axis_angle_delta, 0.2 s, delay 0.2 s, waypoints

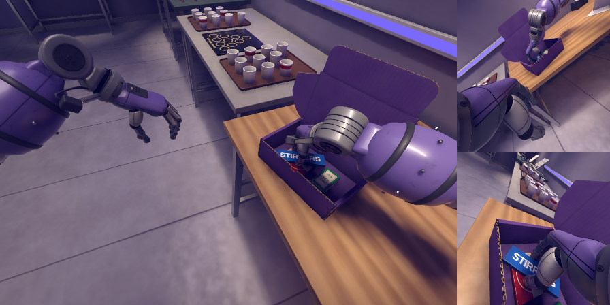R 549 -200 32, 0 0 -100, 99 -13 0, 35, tips 15 21 125, 21 71 126, 4 71 125, -13 71 122. L 534 174 126, 0 1 -100, -29 96 1, 47, tips 15 -15 124, 21 -78 126, 4 -78 125, -13 -79 121. Base. Head 0 49. Camera 180 0 473, 65 0 -76, 0 -100 0

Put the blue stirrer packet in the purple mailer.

right position: 0.0 0.1 0.2; rotation: 0.42 0.15 0.89 0.9; gripper: 3.5; thumb: 0.0 -0.1 0.0; index: 0.0 0.1 0.0; middle: 0.0 0.1 0.0; ring: 0.0 0.1 0.0
left position: 0.0 -0.1 0.0; gripper: 4.7; thumb: 0.0 0.0 0.0; index: 0.0 0.0 0.0; middle: 0.0 0.0 0.0; ring: 0.0 0.0 0.0
base: 0.0 0.0 0.0
head: 0.1 0.0
